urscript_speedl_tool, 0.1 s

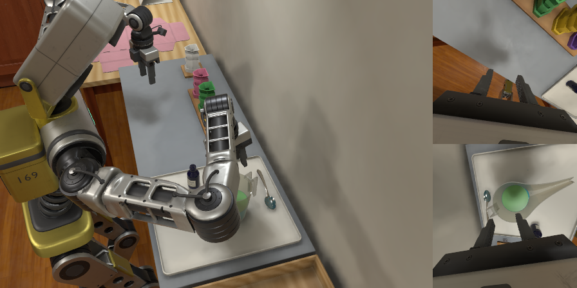R 53 769 705, 21 98 2, -87 20 -45, 46. L -229 753 1103, -1 100 0, 60 1 -80, 50. Base. Camera 1806, 0 70 72, 100 -1 0

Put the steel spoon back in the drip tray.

speedl(in_tool([0.138, 0.150, -0.057, -0.41, -0.19, 0.00]), a=5) # right
rq_move(142) # right
speedl(in_tool([0.000, 0.000, 0.000, 0.00, 0.00, 0.00]), a=5) # left
rq_move(140) # left
set_base([0.000, 0.000, 0.00])
